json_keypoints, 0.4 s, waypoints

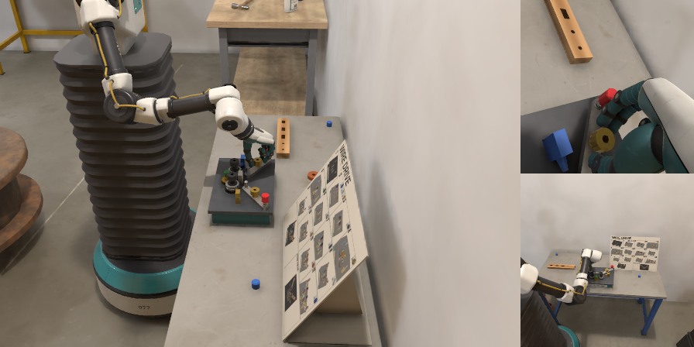R 477 -349 890, 0 1 -100, 76 65 1, 29, tips 15 24 125, 24 69 126, 6 68 125, -10 40 66, -21 39 59. Base. Camera 548 -1588 1696, -4 82 -57, 100 5 0
{"arm": {"points": [476.9, -349.5, 1009.5, 458.3, -364.5, 889.4, 495.9, -332.7, 889.7], "thumb": [14.5, 24.3, 124.8], "index": [23.8, 68.9, 125.6], "middle": [5.9, 68.3, 125.2], "ring": [-10.0, 40.4, 65.9], "little": [-21.2, 39.4, 59.2]}, "base": [0.0, 0.0, 0.000]}

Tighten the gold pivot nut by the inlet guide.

{"arm": {"points": [477.1, -349.8, 1009.2, 461.7, -360.3, 889.1, 492.5, -336.9, 889.3], "thumb": [14.5, 30.3, 124.8], "index": [23.9, 64.2, 125.6], "middle": [5.9, 64.2, 125.2], "ring": [-10.1, 40.4, 66.1], "little": [-20.9, 39.4, 59.2]}, "base": [0.1, 0.0, 0.000]}
